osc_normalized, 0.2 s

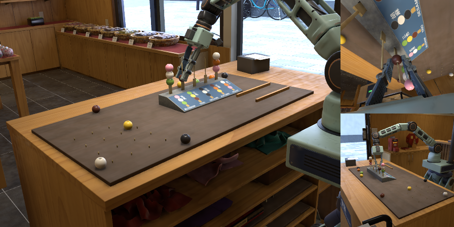R 675 -7 113, 11 47 -87, -98 22 0, 27. Base. Camera -357 881 468, 73 -58 -35, -63 -77 -5

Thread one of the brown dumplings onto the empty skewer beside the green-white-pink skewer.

[0.000, 0.000, 0.000, 0.000, 0.000, 0.000, 0.40, 0.000, 0.000, 0.000]
